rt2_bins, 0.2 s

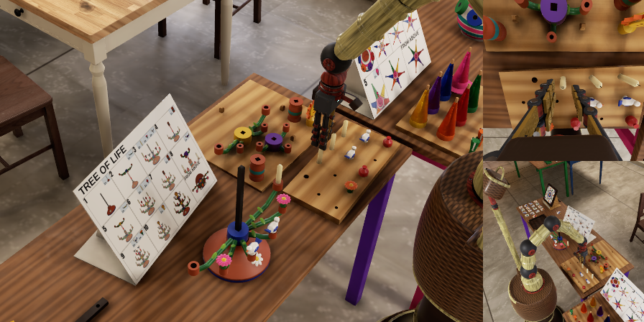R 531 89 118, 0 0 -100, 17 -98 0, 31. Base. Camera -285 1311 1387, 49 -53 -69, -71 -71 4

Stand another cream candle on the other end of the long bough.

0 128 128 114 128 128 128 196 128 128 128
